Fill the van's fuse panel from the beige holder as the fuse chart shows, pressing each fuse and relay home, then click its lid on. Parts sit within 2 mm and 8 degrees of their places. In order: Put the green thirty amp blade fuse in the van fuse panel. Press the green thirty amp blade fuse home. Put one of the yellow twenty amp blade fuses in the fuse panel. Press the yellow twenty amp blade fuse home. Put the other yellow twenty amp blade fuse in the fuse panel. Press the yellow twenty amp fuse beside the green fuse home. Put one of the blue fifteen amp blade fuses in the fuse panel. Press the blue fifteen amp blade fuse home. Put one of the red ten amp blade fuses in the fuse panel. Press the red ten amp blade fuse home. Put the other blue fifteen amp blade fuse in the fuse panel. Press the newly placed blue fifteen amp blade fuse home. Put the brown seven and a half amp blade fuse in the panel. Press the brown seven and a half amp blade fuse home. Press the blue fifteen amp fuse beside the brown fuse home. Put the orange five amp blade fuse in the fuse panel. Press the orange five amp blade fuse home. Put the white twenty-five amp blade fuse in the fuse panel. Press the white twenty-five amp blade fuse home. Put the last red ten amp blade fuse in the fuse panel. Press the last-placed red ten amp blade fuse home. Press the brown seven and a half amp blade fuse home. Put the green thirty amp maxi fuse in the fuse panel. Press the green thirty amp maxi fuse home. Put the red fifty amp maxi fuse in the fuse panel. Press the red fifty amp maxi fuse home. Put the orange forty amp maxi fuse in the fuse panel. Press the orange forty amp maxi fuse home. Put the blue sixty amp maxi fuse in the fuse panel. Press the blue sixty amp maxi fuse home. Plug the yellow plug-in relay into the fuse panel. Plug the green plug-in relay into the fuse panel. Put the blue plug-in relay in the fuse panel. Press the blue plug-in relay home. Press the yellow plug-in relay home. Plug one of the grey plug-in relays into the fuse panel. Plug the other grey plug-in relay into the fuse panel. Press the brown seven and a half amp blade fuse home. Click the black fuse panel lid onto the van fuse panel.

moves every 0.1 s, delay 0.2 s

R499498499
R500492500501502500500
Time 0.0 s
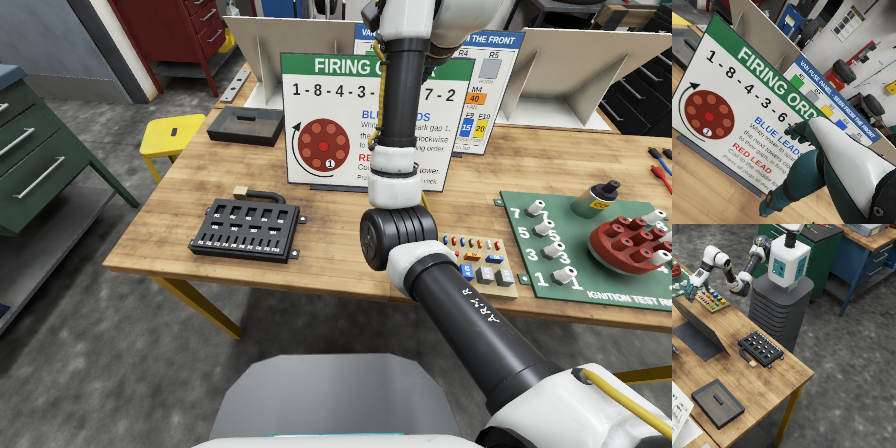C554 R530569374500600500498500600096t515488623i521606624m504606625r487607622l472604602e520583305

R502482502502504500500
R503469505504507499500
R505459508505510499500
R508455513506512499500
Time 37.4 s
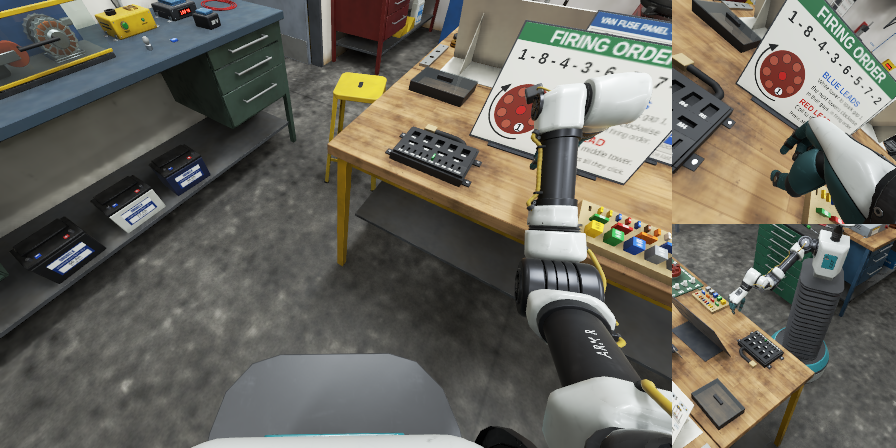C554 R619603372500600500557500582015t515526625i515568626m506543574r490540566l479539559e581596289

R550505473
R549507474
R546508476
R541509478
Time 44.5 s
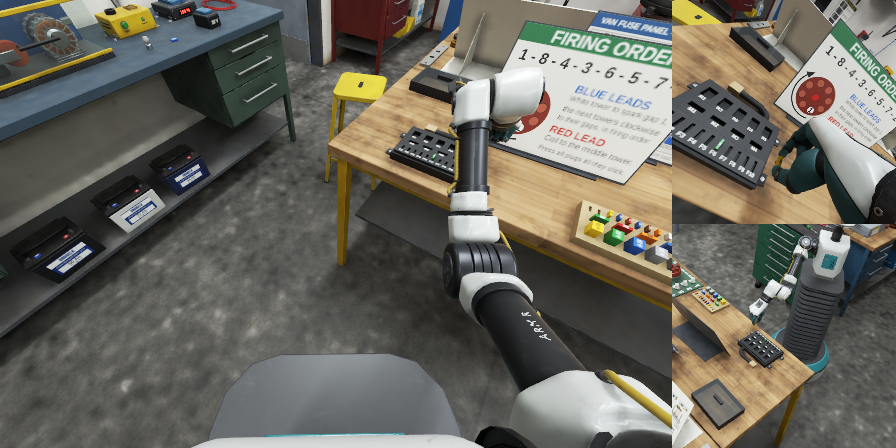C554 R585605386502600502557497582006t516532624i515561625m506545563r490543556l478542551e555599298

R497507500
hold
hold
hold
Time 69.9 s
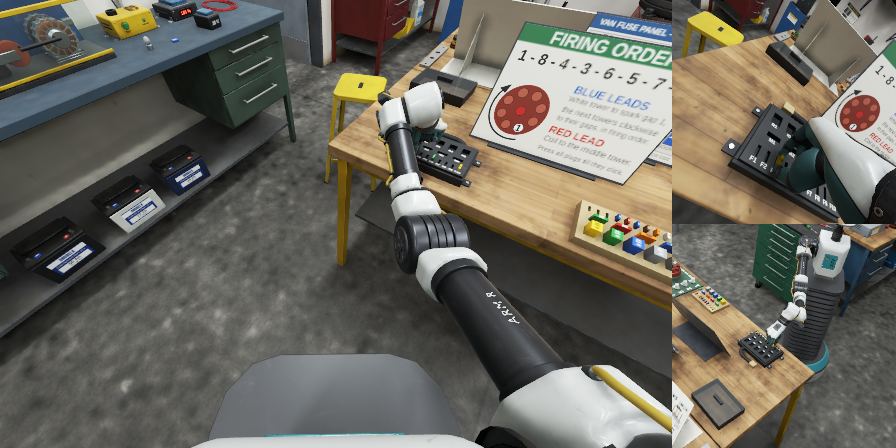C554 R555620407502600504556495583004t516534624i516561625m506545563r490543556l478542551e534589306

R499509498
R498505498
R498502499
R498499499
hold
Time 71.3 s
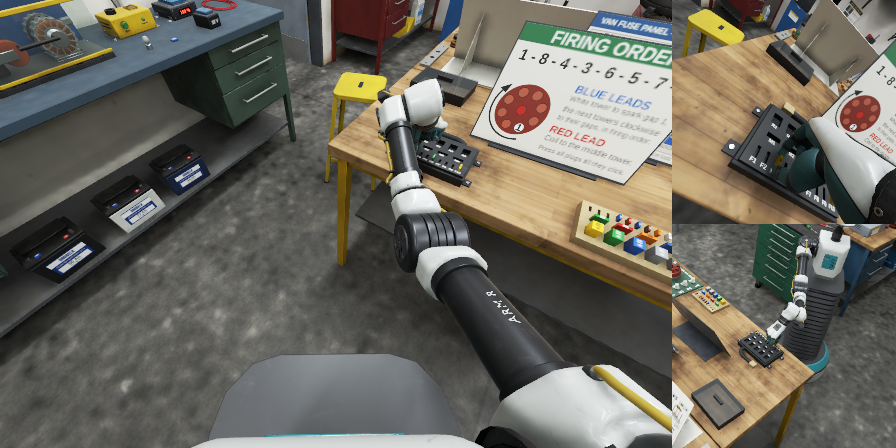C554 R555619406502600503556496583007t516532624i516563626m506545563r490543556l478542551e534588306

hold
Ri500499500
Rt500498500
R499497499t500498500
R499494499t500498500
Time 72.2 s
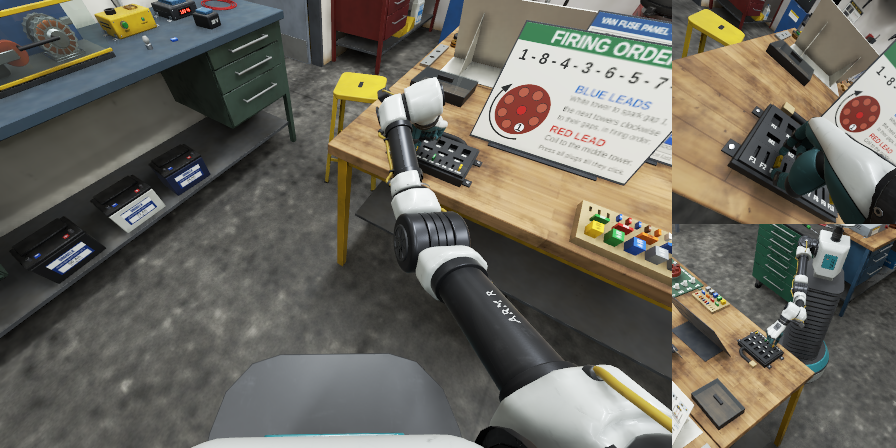C554 R555618406502600503556496583013t516527624i516565625m506545563r490543556l478542551e534588305

Ri500501500m500497506r500496505l500498504
Rt500500501m500499506r500498506l501498506
Rt499503501i500495500m500500506r500499506l501499505
Ri500496500
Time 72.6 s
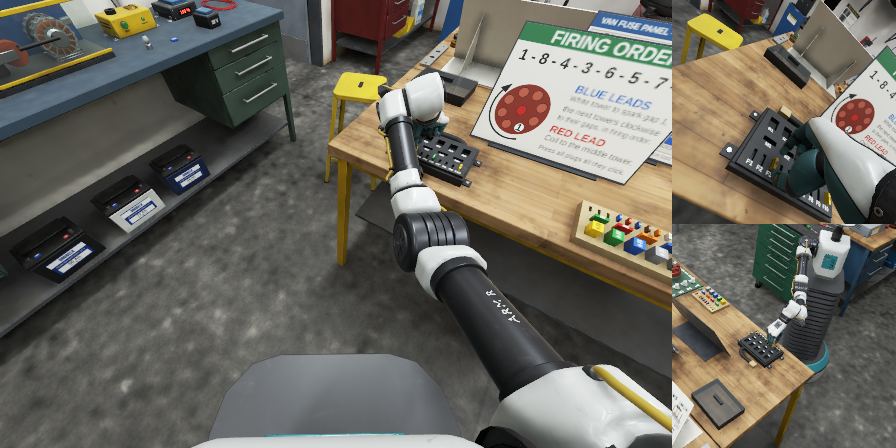C554 R555615406503600504556495583013t516527624i515566625m506543569r490540561l478540555e534588306

Rt500505500i500496500l500500502
Rt500506500i500495500
Rt500505500
Rt500505500i500495500
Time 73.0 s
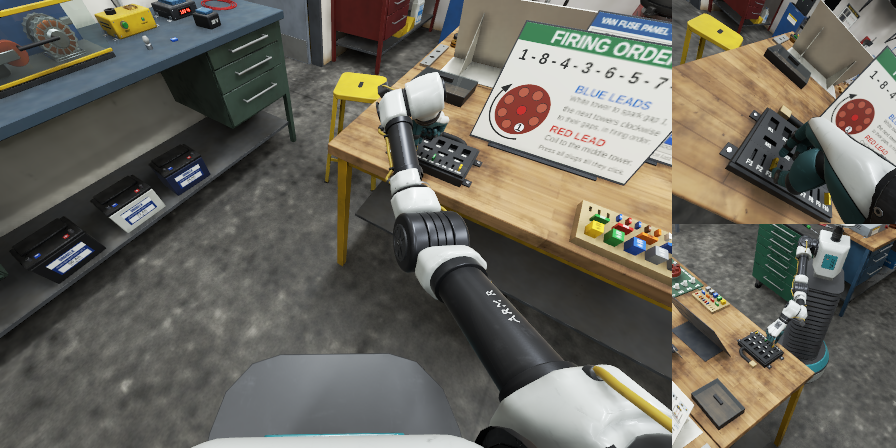C554 R555615406503600504556495583007t515531625i516562625m506544574r490540566l479539559e534588306

Rt500504499i500496499
Rt502516494i503484494m500500498r500500498l500501498
Rt500507498i501493498m500500499r500500499l501500500
Rt502518493i503483493m500500498r500500498l501500498
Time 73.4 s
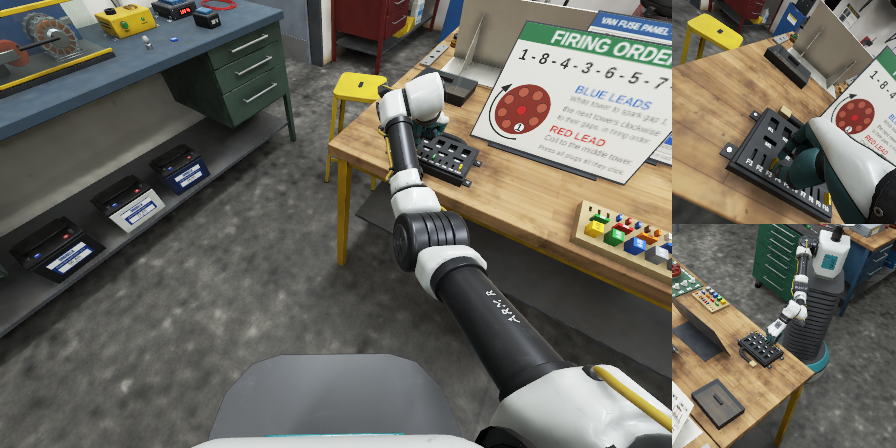C554 R555615406503600504556495583000t515537624i516556625m506544574r490540566l478539560e534588306

Rt501511496i502490496m500500497r500500497l501501497
Rt500495501i499505501m500500502r500500501l500500501
Ri499505502l500500502
Rm500500503r500500502l500500502
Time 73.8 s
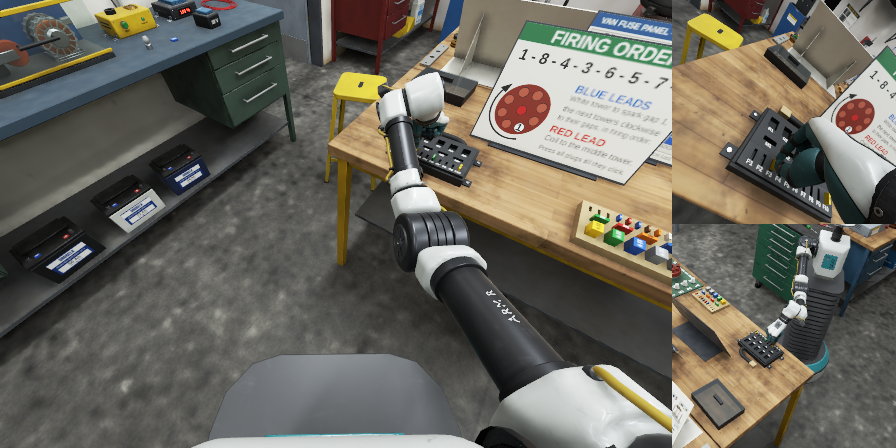C554 R555616406503600504556495583000t515542623i518552624m506544571r490540563l479540557e534588306

Rt499498501i499502501r500500501l500500501
Rt500500501i499500500
hold
Rt500501500i500499500
Rt500501500
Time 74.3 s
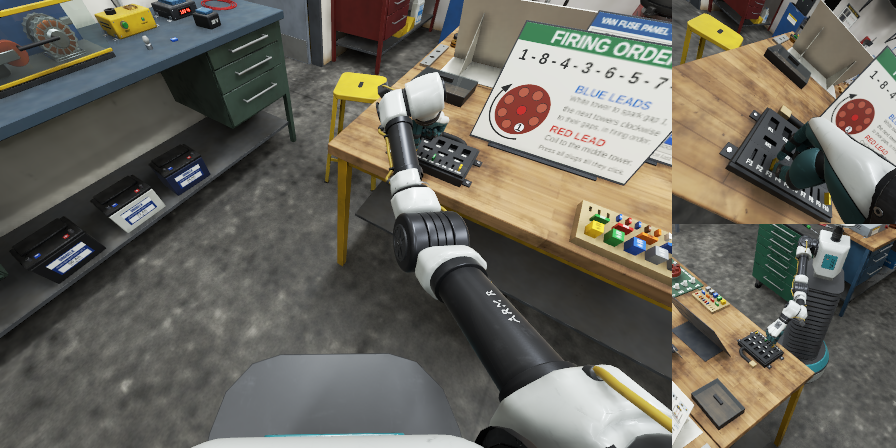C554 R555616406503600504556495583000t515537624i516556626m506544574r490540566l479539560e534588306

R499500499
R499502499
R499505498
R499506498
R499509497
R499512498
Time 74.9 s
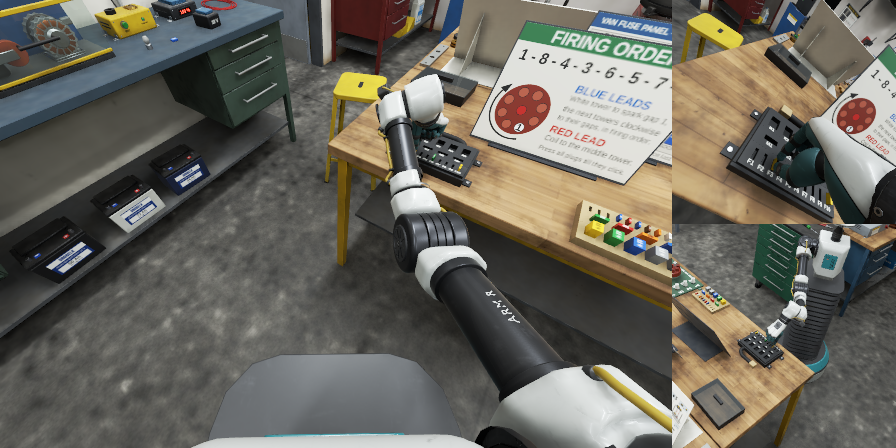C554 R555617406503600504556495583000t515538624i516556626m506544574r490540566l479539560e534588306

R500515498i500500499
R500516498
hold
hold
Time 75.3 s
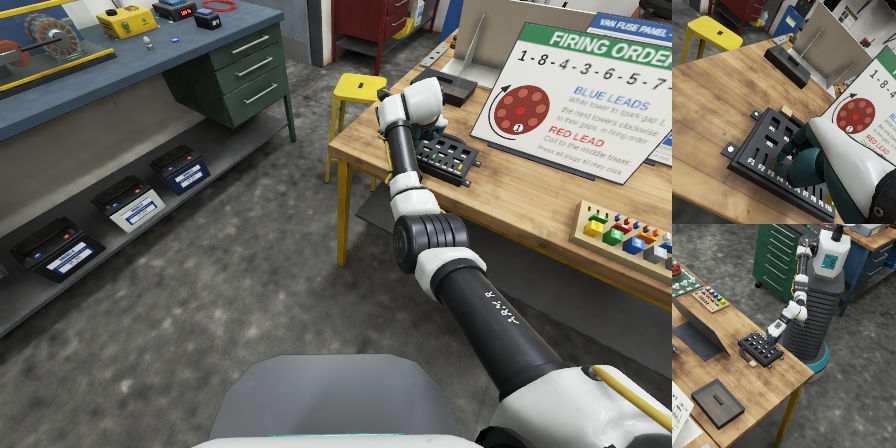C554 R555617407503600506556494583000t515538624i516555626m506544574r490540566l479539560e534589306

Rt500506498i500495498m500500499
Rt501514495i502487495m500500497r500500497l500500498
Rt503523491i504479491l501500497
R499509498t504527487i505473487m500500497r500500497
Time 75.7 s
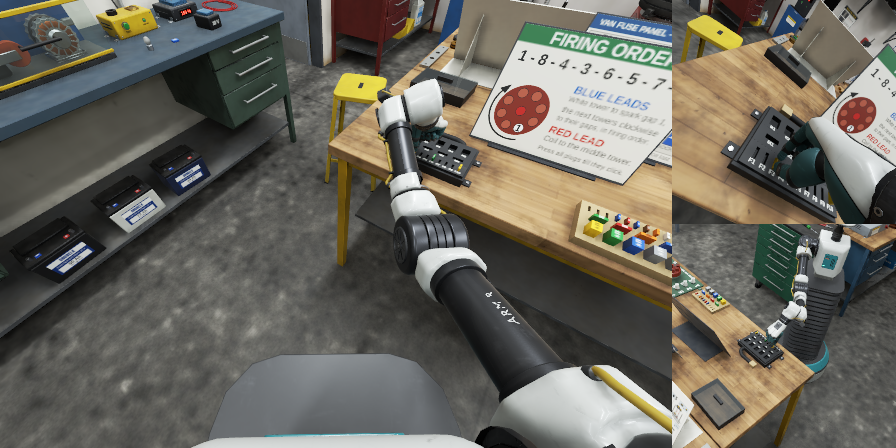C554 R555618407503600506556494583000t515539624i516556625m506544574r490540566l479539560e534589306

R499505498m500500498r500500498
R499501499t503518492i504482492r500500499
R499495499t500501498i500499498m500500502r500500502l500500502
R498485499t499488500i497510500m500500504
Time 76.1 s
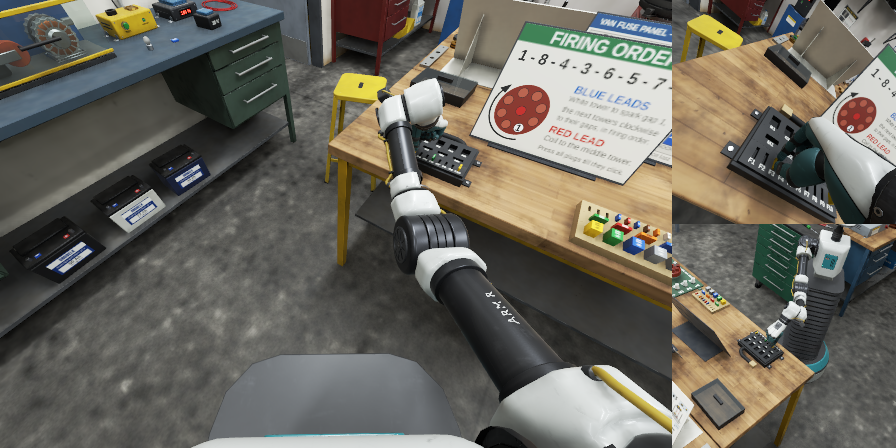C554 R555618406503600505556494583000t516540624i517555625m506544571r490540562l479539557e534589306

R501473498t500485501i494518502
R512468492t500487502i497513502r500500502l500500501
R526470484i498505501l500500501
R540476477i498501500
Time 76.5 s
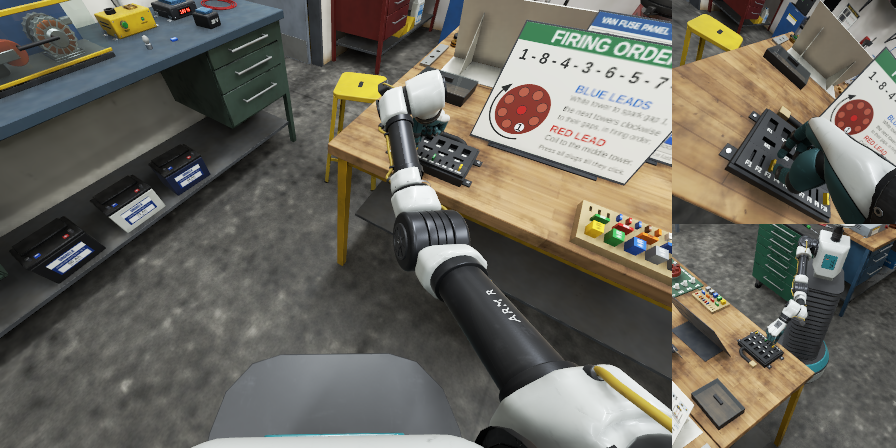C554 R555611406503600504556495583010t515529624i517565625m506544574r490540565l479539559e534587306

R546483474
R549489472
R549491472499500500500
R550493472
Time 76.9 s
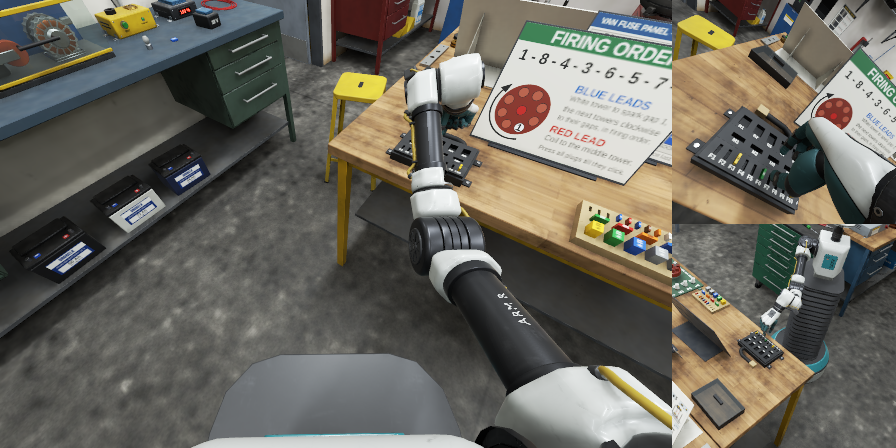C554 R572603397502600505556495583015t515525625i515567625m506544574r490540566l479539559e545592304

R549493473
R550495472499501500500
R550496472
R550498472499501501500
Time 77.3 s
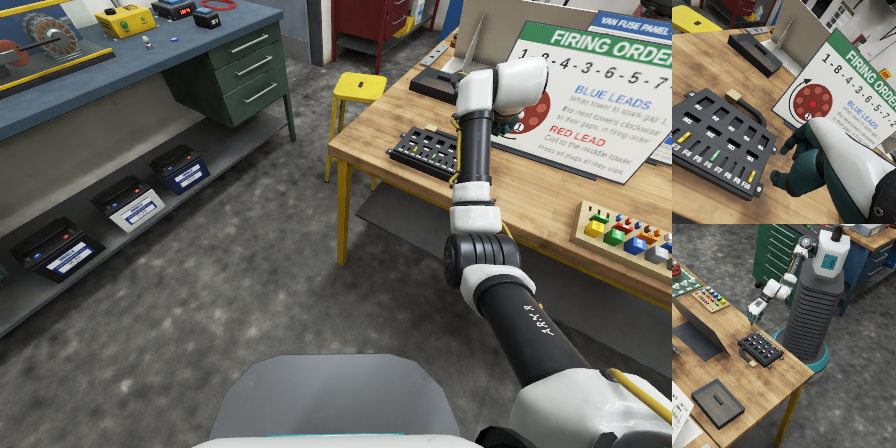C554 R589601388502600504556495583015t515525625i515567625m506544574r490540566l479539559e557596300

R549499472499500501500
R549499472
R550499472499500500500
R550501473
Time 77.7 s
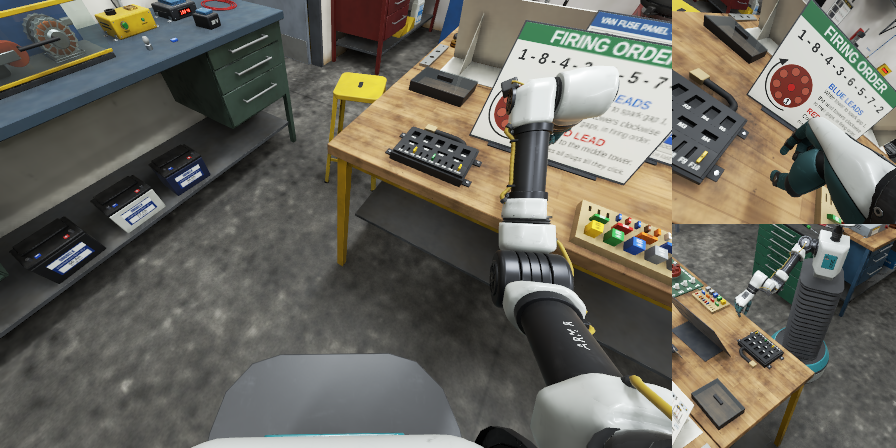C554 R612601376501600502557497582015t515525625i515567625m506544574r490540566l479539559e580597289

R550502473499501501500
R549504472
R549504472
R550506472
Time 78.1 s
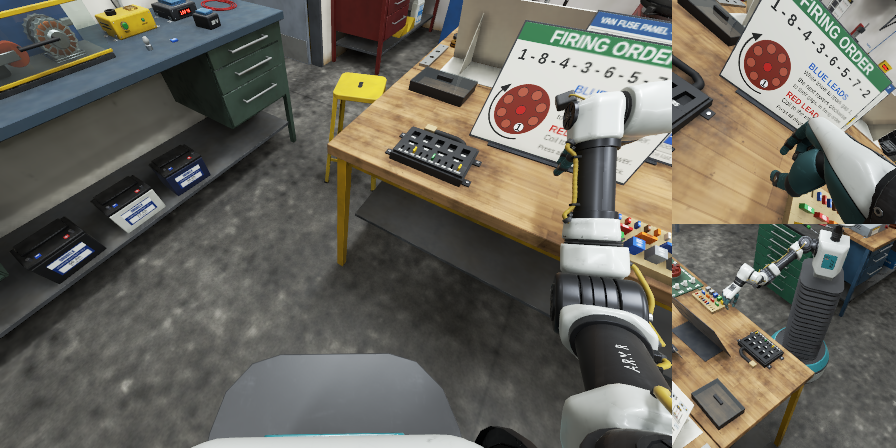C554 R632602365500600501557499582015t515525625i515567625m506544574r490540566l479539559e597593277

R548506473500500500500
R544508475
R540509477
R533510481
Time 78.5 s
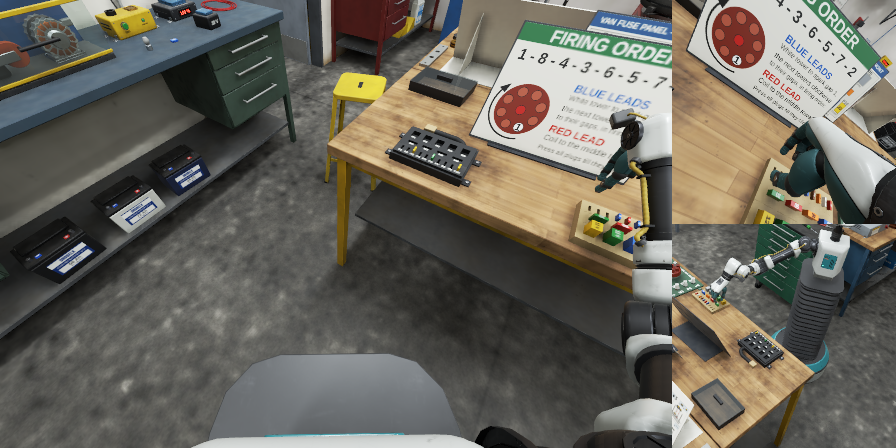C554 R652606355500600501557500582015t515525625i515567625m506544574r490540566l479539559e609586264

R526510484
R517509489
R510508493
R504504496
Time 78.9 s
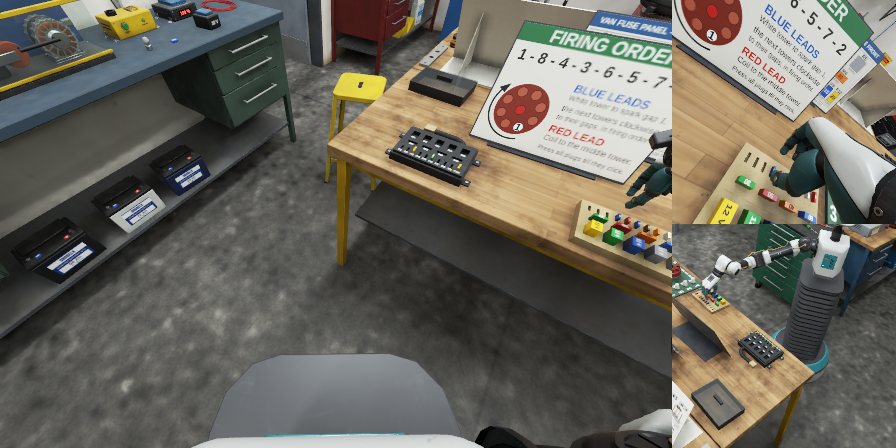C554 R665611348500600500557500582015t515525625i515567625m506544574r490540566l479539559e613582259

hold
hold
hold
hold
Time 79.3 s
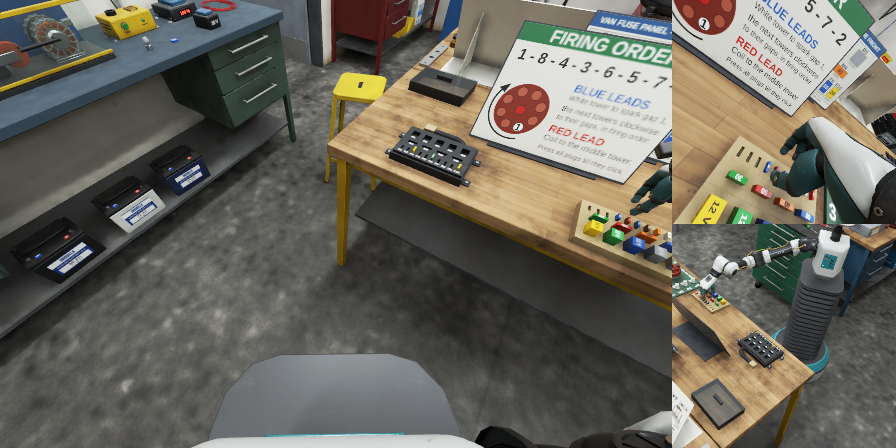C554 R668613347500600501557499582015t515525625i515567625m506544574r490540566l479539559e613582259

hold
R497498499
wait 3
R499507498499501500500
R499516498
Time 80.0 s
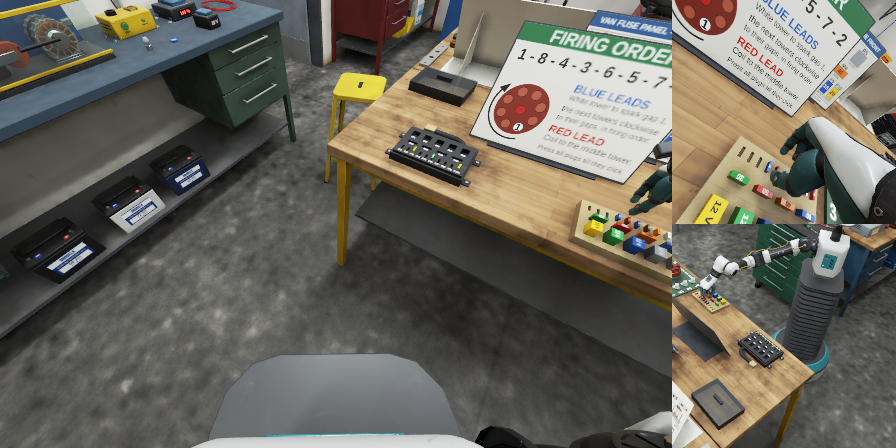C554 R667613347500600501557499582015t515525625i515567625m506544574r490540566l479539559e613583259

R498520498
R499517498
R499513498
R499509499
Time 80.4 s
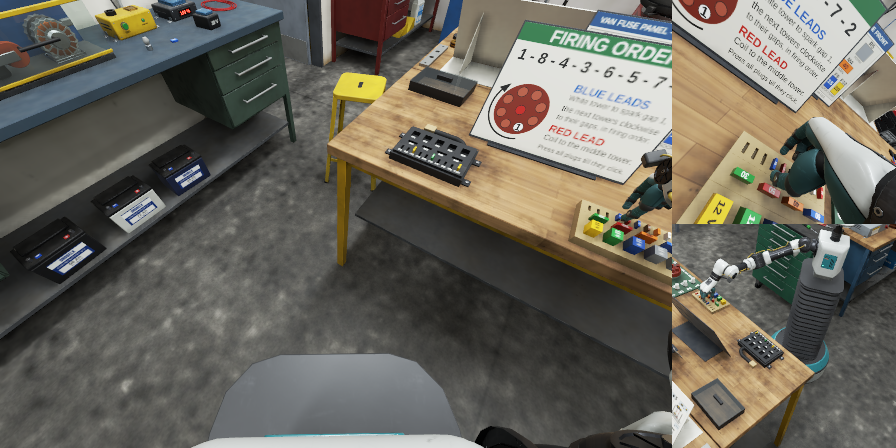C554 R667620347500600500558500581015t515525625i515567625m506544574r490540566l479539559e611585259

R499503499
hold
hold
Rt500507500i500495500
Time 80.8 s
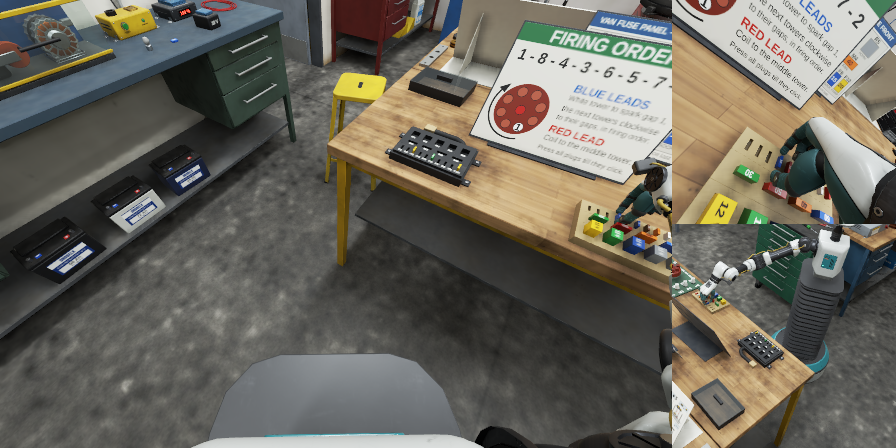C554 R667623347500600500558500581015t515525625i515567625m506544574r490540566l479539559e611586259

hold
Ri501495500
Rt500506499i501495500
Rt500506500i500499500
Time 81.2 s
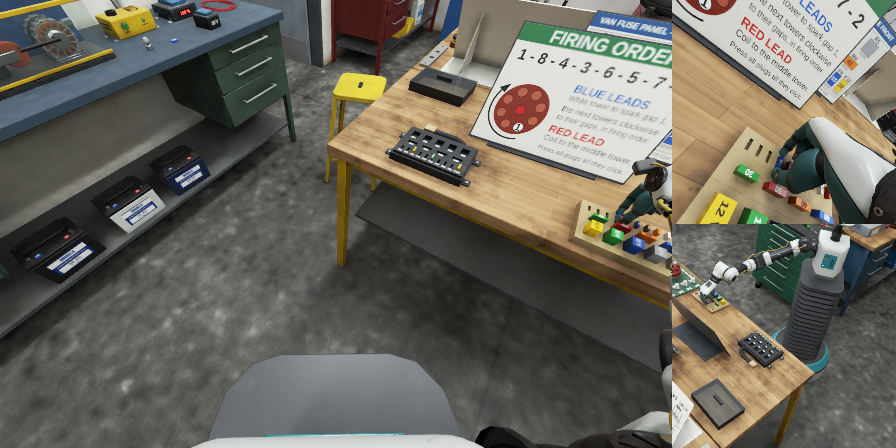C554 R667623347500600500558500581008t515531625i515564626m506544574r490540566l479539559e611586259

Rt500504499i500496499
Rt501508497i501492497m500500498r500500498l500500498
Rt501512495i502486495m500500497r500500497
R498499499t501513496m500500497l501500497
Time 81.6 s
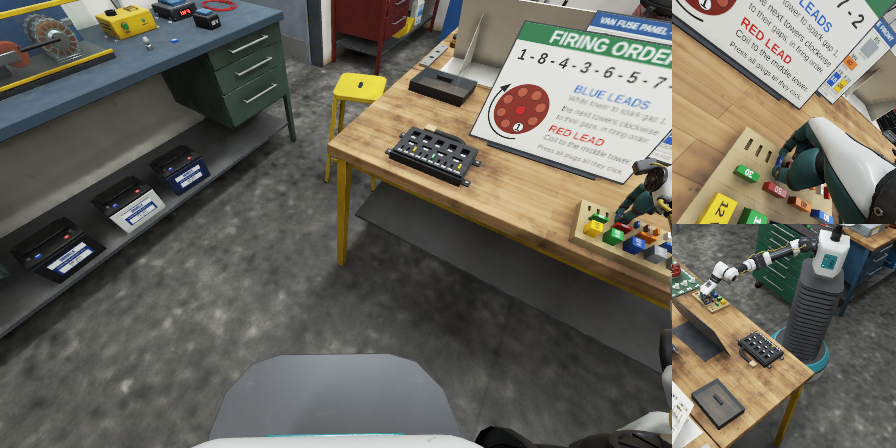C554 R667623347500600500558500581006t515532625i515563626m506544574r490540566l479539559e611586259

Rm500500497r500500497
Rm500500497r500500497l501501497
Rt502513496m500500497
Rm500500497r500500497l500500498
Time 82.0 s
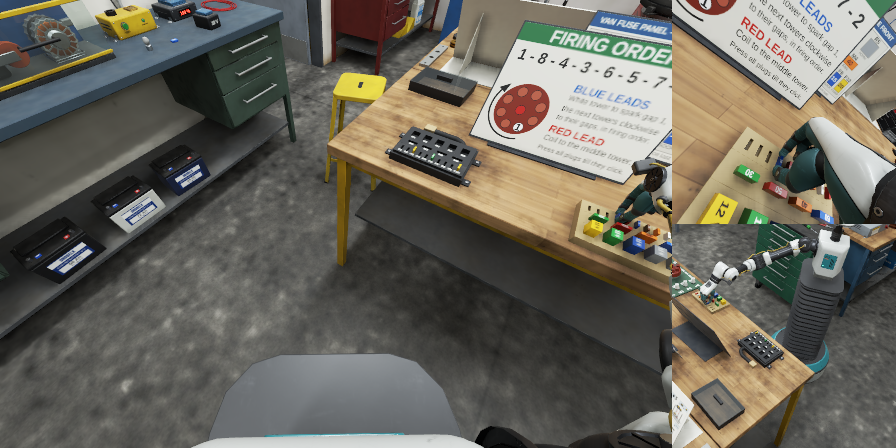C554 R667623347500600500558500581005t515533624i515562625m506544570r491540562l479539556e611586259

Rm500500497l500500498
R499498499m500500497r499501497l500500498
R499496499
R499493499m500500497l500501498
R499491499
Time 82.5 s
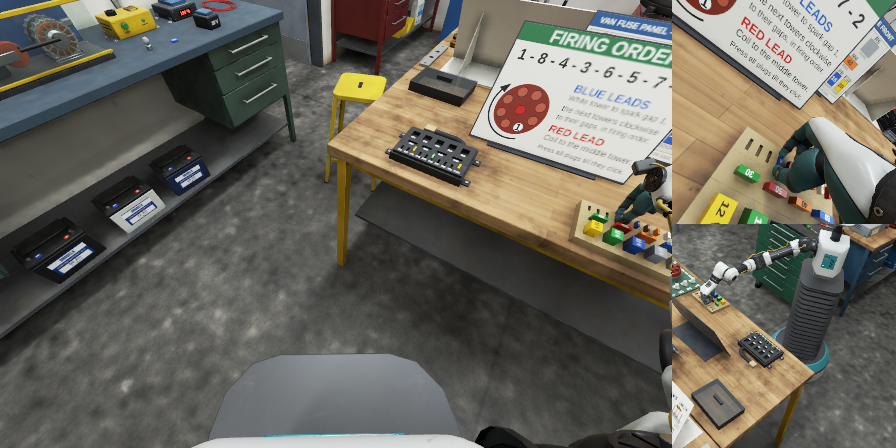C554 R667623347500600500558500581005t515533624i515562625m507544566r490541558l479540553e611586259

R499489498m500501498r500501499l500501499
R498488498
R499485498
R499481499r500501499l500501500
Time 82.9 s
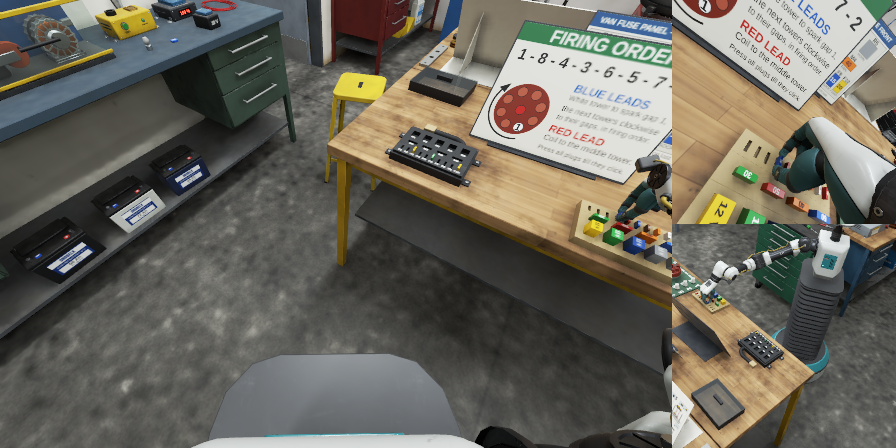C554 R667620347500600500558500581005t515533624i515562625m507545563r490541557l478541551e612585259

R494476500
R485473503
R473476508
R460483514
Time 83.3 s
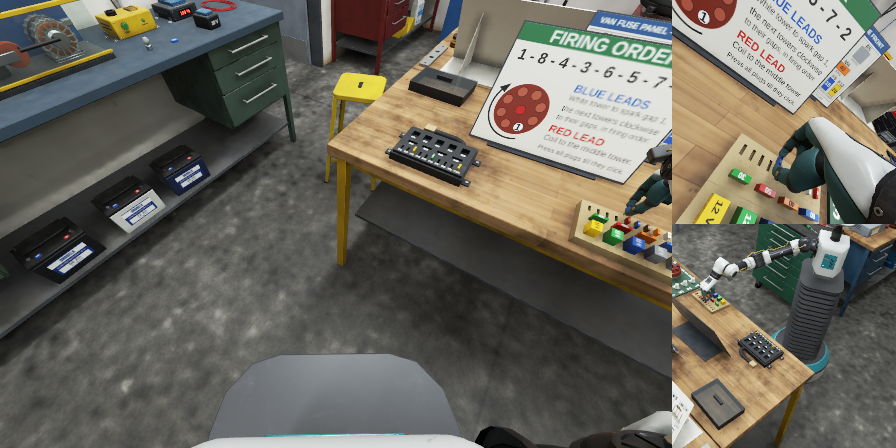C554 R667614347500600500558500581006t515533624i515562625m507545563r490542556l478542551e612583259

R451489519
R447492522
R448493523
R448493524501499500500
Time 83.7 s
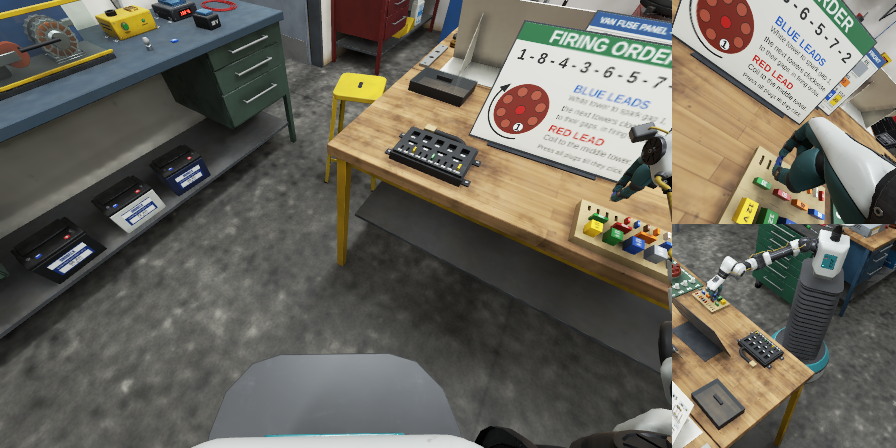C554 R650607353500600500558500581006t515533624i515562625m507545563r490542556l478542551e607589264

R448493524
R448494524
R448495524500500499500
R448495524501500499500
